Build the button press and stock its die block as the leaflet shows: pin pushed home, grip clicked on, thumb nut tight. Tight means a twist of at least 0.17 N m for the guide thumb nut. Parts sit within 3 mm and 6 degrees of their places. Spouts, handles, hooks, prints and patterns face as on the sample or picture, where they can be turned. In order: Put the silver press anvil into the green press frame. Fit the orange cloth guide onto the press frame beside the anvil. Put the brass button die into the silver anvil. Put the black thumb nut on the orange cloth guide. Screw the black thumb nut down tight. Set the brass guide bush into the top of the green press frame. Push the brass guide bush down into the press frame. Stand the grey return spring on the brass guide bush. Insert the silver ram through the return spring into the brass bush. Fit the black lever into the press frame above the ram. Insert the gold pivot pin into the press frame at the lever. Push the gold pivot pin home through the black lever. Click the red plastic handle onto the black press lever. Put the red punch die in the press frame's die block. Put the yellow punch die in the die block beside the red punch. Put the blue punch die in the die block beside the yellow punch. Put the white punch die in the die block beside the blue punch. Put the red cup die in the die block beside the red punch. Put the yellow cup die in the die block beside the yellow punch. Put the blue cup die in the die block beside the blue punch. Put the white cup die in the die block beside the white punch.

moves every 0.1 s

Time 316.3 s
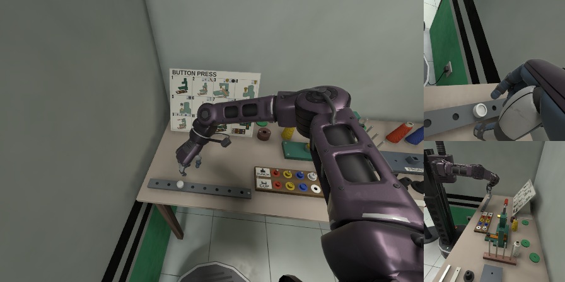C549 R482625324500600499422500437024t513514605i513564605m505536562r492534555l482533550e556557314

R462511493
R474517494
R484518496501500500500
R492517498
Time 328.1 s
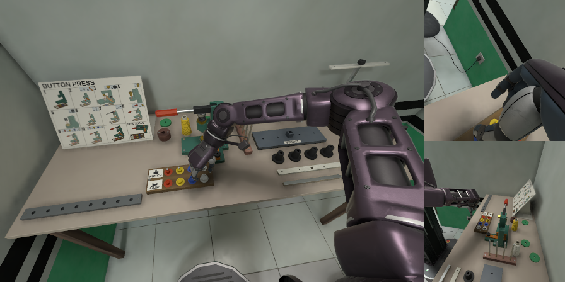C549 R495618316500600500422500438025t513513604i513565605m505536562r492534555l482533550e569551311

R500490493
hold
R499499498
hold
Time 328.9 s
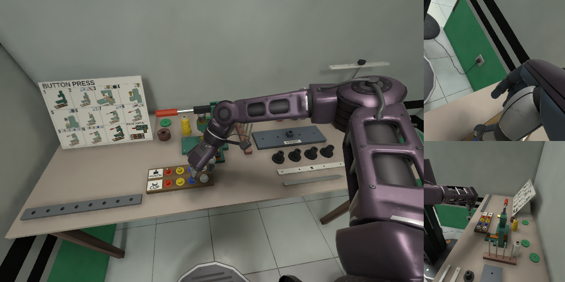C549 R495615314500600500422500437025t513513604i513565605m505536562r492534555l482533550e570550310

hold
hold
hold
hold
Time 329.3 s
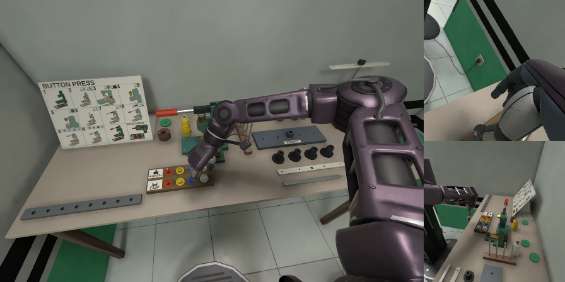C549 R495615314500600500422500437025t513513604i513565605m505536562r492534555l482533550e570550310

done
